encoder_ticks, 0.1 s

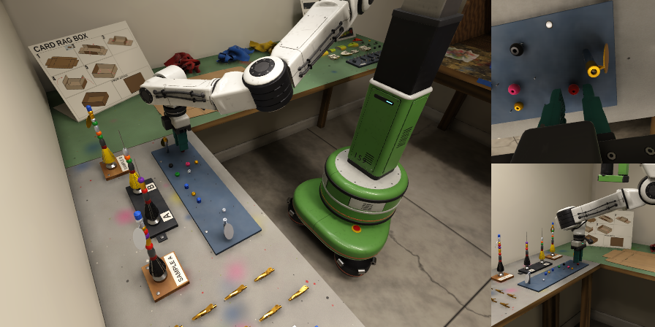R joints -23 68 99 81 -69 -79 -62, 782 -198 861, 0 0 -100, -1 -100 0, 25. Torso joints 507. Base. Camera 1029 573 1447, -42 -63 -65, -84 55 0
1788,2823,3174,2975,1261,1154,1343,25,507,0,0,2048

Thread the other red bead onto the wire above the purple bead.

1792,2807,3179,2956,1273,1166,1352,25,507,0,0,2048
